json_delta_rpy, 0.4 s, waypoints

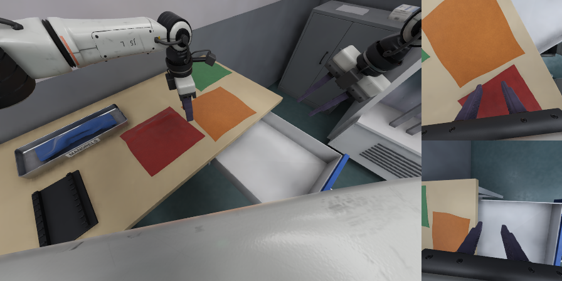R 443 -400 982, 29 15 -94, -85 -42 -33, 50. L 538 5 927, 5 1 -100, -99 -15 -5, 50. Base. Head -10 56. Camera 140 -13 1310, 55 -10 -83, -17 -98 0

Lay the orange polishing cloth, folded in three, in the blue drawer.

{"right": {"position": {"x": 107.8, "y": 93.7, "z": -41.6}, "rotation": {"roll": -5.4, "pitch": 10.7, "yaw": 2.6}}, "left": {"position": {"x": -14.0, "y": -36.9, "z": -12.2}, "rotation": {"roll": -1.0, "pitch": 1.9, "yaw": 12.7}}, "head": {"pan": 0.0, "tilt": -0.1}}
